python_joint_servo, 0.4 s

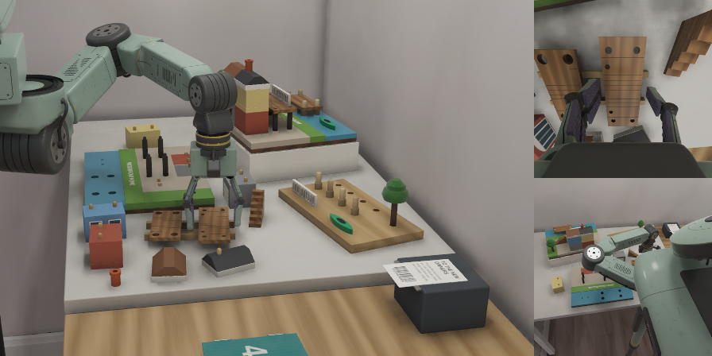R joints -68 104 81 136 73 86 30, 550 -14 32, 0 0 -100, 99 -15 0, 75. Torso joints 579. Base. Camera 337 -1395 645, 21 91 -36, 98 -22 2
arm.servo_j([-1.190, 1.819, 1.406, 2.377, 1.280, 1.499, 0.527])
arm.gripper.move(0.075)
torso.move(0.579)
base.move(0.000, 0.000, 0.000)

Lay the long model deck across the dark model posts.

arm.gripper.move(0.050)
